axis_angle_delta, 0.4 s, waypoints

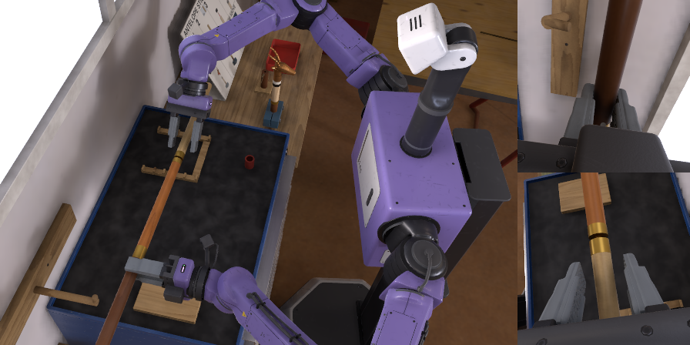R 560 -79 240, 14 61 -78, 98 -21 1, 43. L 629 245 230, 98 -20 -2, 2 0 100, 22. Base. Camera 428 750 1237, -4 -60 -80, -100 -1 6

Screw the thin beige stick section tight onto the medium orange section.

right position: -3.2 -15.4 -0.7; rotation: 0.47 -0.87 0.15 14.5
left position: -0.1 -0.1 0.2; rotation: -0.26 -0.96 0.08 0.3; gripper: 0.0
base: 0.0 0.0 0.0
